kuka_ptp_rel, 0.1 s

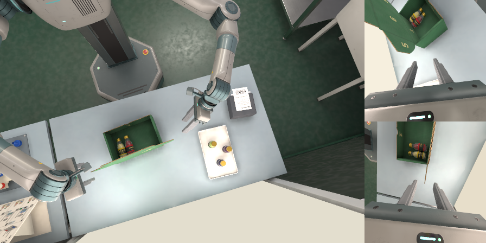R joints 95 22 -89 65 -85 97 -49, 739 -171 258, -5 0 -100, 100 3 -5, 50. L joints 59 51 -53 93 -87 72 -85, 681 259 165, 21 -56 -80, -84 31 -44, 51. Torso joints 735. Base. Camera 798 203 1132, -14 5 -99, 34 94 0

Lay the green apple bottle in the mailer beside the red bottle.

L: PTP_REL {A1 -1.04, A2 0.16, A3 1.80, A4 -4.57, A5 3.93, A6 -0.42, A7 -0.07}
